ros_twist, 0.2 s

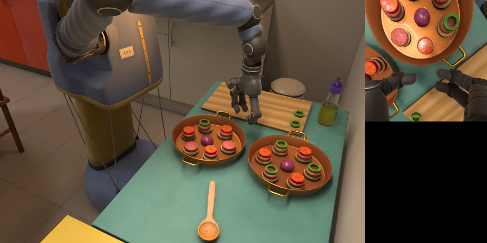R 726 -31 78, -1 0 -100, -82 57 1, 40, tips 0 -32 158, 15 30 160, -15 30 160. Base. Camera 1136 -894 729, -51 63 -59, 78 62 0

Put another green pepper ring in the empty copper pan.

twist: {linear: {x: 0.117, y: 0.207, z: 0.002}, angular: {x: 0.00, y: 0.00, z: 0.00}}
gripper: {position: 0.040}
thumb: {thumb_x: 0.000, thumb_y: 0.000, thumb_z: 0.000}
index: {index_x: 0.000, index_y: 0.000, index_z: 0.000}
middle: {middle_x: 0.000, middle_y: 0.000, middle_z: 0.000}
cmd_vel: {linear: {x: 0.000, y: 0.000}, angular: {z: 0.00}}
